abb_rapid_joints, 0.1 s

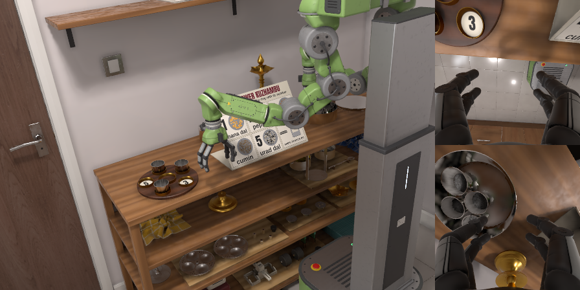R joints -5 -4 43 75 115 154 -12, 494 -162 118, -1 0 -100, -67 74 1, 66, tips 18 -41 146, 18 41 147, -18 41 146, -18 -41 147. L joints 59 -20 62 69 58 -146 90, 278 525 121, 0 0 -100, 1 -100 0, 99, tips 18 58 147, 18 -58 147, -18 -58 146, -18 58 146. Torso joints 765. Base. Camera -925 1209 883, 78 -45 -45, -54 -84 -9
T_ROB_R: MoveAbsJ [-4.7,-3.5,43.0,74.9,115.2,153.7,-12.2], vmax, fine, tool0;
T_ROB_R: g_MoveTo 66.4;
T_ROB_R: Set_thumb [18.4,-41.3,146.4];
T_ROB_R: Set_index [18.4,41.1,147.1];
T_ROB_R: Set_middle [-18.4,41.5,146.4];
T_ROB_R: Set_ring [-18.4,-40.9,147.1];
T_ROB_L: MoveAbsJ [58.8,-19.5,62.1,69.2,57.9,-145.5,90.0], vmax, fine, tool0;
T_ROB_L: g_MoveTo 99.5;
T_ROB_L: Set_thumb [18.2,57.7,147.0];
T_ROB_L: Set_index [18.4,-57.8,146.7];
T_ROB_L: Set_middle [-18.4,-57.9,146.5];
T_ROB_L: Set_ring [-18.4,57.9,146.5];
Set_torso [765.5];
Set_base [0.0,0.0,0.0];

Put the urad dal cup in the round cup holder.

T_ROB_R: MoveAbsJ [-1.8,9.3,32.9,69.9,121.0,146.9,-4.0], vmax, fine, tool0;
T_ROB_R: g_MoveTo 65.9;
T_ROB_R: Set_thumb [18.4,-41.0,146.4];
T_ROB_R: Set_index [18.4,40.8,147.0];
T_ROB_R: Set_middle [-18.4,41.6,146.3];
T_ROB_R: Set_ring [-18.4,-41.2,147.1];
T_ROB_L: g_MoveTo 99.7;
T_ROB_L: Set_thumb [18.1,57.6,147.0];
T_ROB_L: Set_index [18.4,-58.1,146.7];
T_ROB_L: Set_middle [-18.4,-57.8,146.9];
T_ROB_L: Set_ring [-18.4,57.9,146.9];
Set_base [-0.1,0.2,0.0];
